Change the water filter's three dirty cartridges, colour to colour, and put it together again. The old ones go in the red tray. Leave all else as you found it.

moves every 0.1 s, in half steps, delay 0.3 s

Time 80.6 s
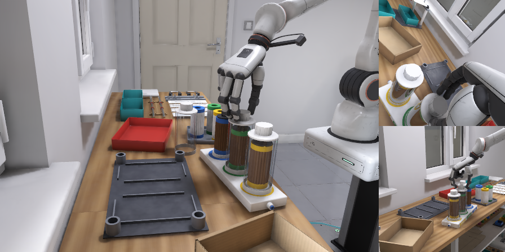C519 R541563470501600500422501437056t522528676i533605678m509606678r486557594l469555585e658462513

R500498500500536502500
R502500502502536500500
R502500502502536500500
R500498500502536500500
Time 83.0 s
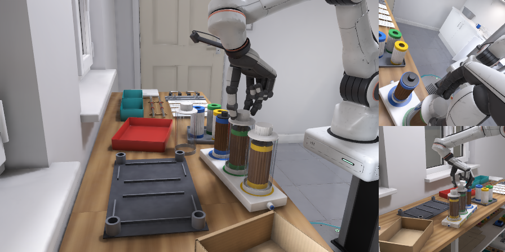C519 R541563470499600501576500566056t522528676i533605678m509606678r486557594l469555585e609475491

hold
hold
R502500500t500502500i500497500m500498500
Rt500507500i500492500m500493500
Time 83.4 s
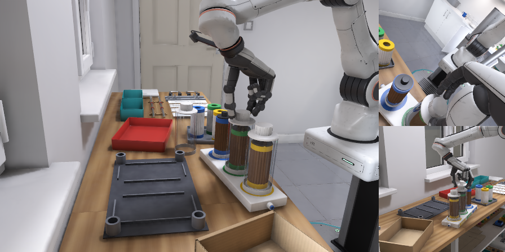C519 R541563470500600500583500556056t522528676i533605678m509606678r486557594l469555585e608476491

R502500500500498500500t500511500i500488500m500489500
Rt500511500i500488500m500489500
R502498502500498500500t500508500i500494500m500495500
R502498502500494500500t500499500i500498499m501500500
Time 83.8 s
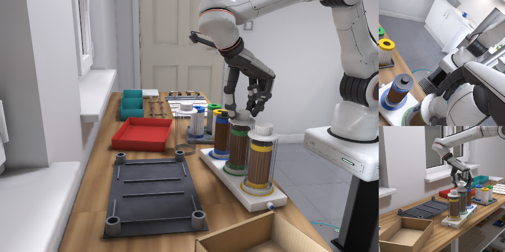C519 R541563470500600500583500556047t522532676i533600678m508601678r486557594l469555585e608476491

R500498502500472500500t501517495i499490497m500493497r500500498l501500498
R500498502498446500500t503535488i498481494m499484493r500500496l501501496
R502498502498424500500t505547481i497475491m499478490r500500496
R502496502500410502500r500500496l501501496
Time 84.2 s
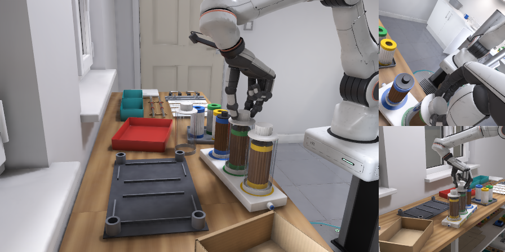C519 R541563470500600500580500560038t522536677i534595678m509595678r486557593l469555585e608476491

R502496504502404502500t504546482i496474492m499478491r500500496l501501496
R502496504500404502500r500501496
R500498504500404500500i496475492r500501496l500501497
R500498504500404500500t504543483i496477492m500480492r500501496l500501497
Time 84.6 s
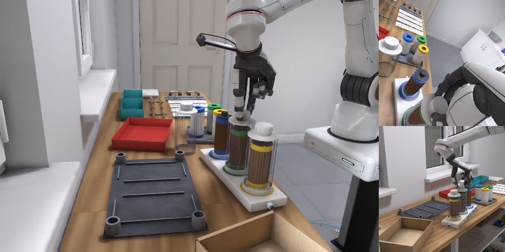C519 R541563470500600499533501594033t522539676i535593678m509594677r486557588l470557580e617471491

R500498504500406502500t504539486i497479493m500482493r500501496l500501497
R500498504500404502500t504536488i497481494m500484494r500501496l500501497
R501500506500404502500t503535488i497482494m500485494r500501497
R501500506498406502500t503533489i497482495m500485495r499502498l500501498
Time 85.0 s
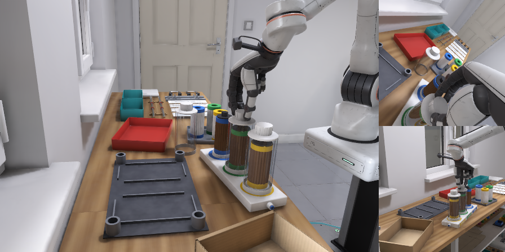C519 R541563469501600499462501592033t522538676i534593678m508593677r486558583l470558575e633464499

R500500504498416502500t503532490i497483495m500486495
R500500504498428502500t502533489r499502499
R500502504498436500500
R500502504498446500500t502535488i498482494m500485494
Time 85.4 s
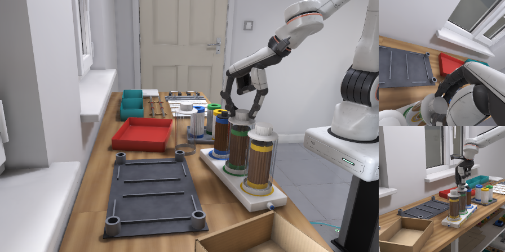C519 R541563470501600500410501544034t522538676i534593678m508593677r486560580l469559572e651462512

R500502504498458500500t503539486i497479493m500483493
R500502504498462500500t503540486
R500502504498464500500m499482493
R500502504498464500500
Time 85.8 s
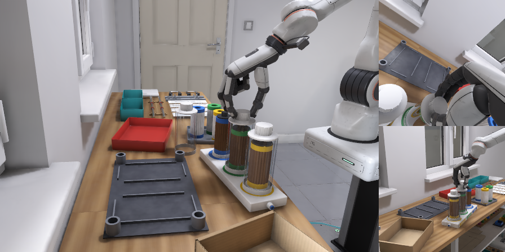C519 R541563470501600501400501500034t522538676i534593678m509593677r485561579l469560572e661462517

R500502502498464498500
R500502502498464498500
R500502502498464498500
R500502502498464498500
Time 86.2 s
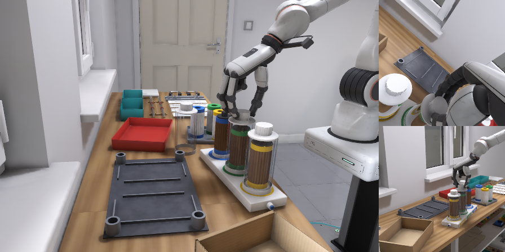C519 R541562470500600501404500472034t522538676i534593678m508593677r485561579l469560572e663463516

R500502502498464498500t502538486m500483493
R500502502498460498500
R500502502498456498500
R500500502498454498500t503540486m500482493
